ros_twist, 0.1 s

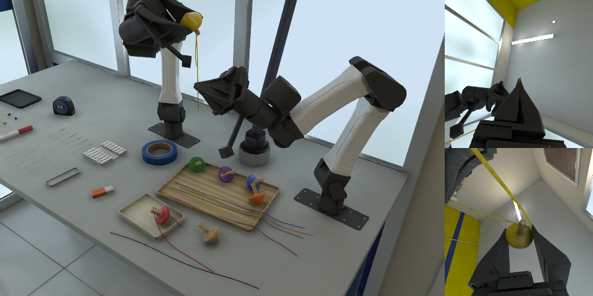R 283 5 494, 0 89 46, -91 -20 37, 46. L 359 88 398, 59 -48 65, -6 77 63, 0. Camera 933 603 750, -66 -52 -54, -63 78 2

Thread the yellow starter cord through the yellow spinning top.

right_twist: {linear: {x: 0.000, y: 0.000, z: 0.000}, angular: {x: 0.00, y: 0.00, z: 0.00}}
right_gripper: {position: 0.042}
left_twist: {linear: {x: 0.000, y: 0.000, z: 0.000}, angular: {x: 0.00, y: 0.00, z: 0.00}}
left_gripper: {position: 0.000}
